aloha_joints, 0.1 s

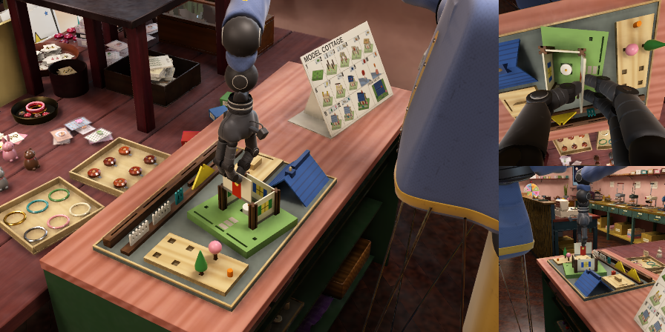R joints 101 16 -109 122 -68 -2 131, 560 63 180, 3 6 -100, 44 90 6, 0, tips 0 -9 176, 15 11 177, -15 11 178. Torso joints 831. Camera 95 1303 1107, 27 -78 -57, -94 -33 0
[1.765, 0.271, -1.909, 2.133, -1.187, -0.034, 2.285, 0.00, 0.000, -0.009, 0.176, 0.015, 0.011, 0.177, -0.015, 0.011, 0.178, 0.831]

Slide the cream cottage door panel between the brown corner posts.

[1.758, 0.271, -1.913, 2.131, -1.185, -0.042, 2.283, 0.00, 0.000, 0.010, 0.165, 0.015, -0.004, 0.170, -0.015, -0.005, 0.170, 0.831]
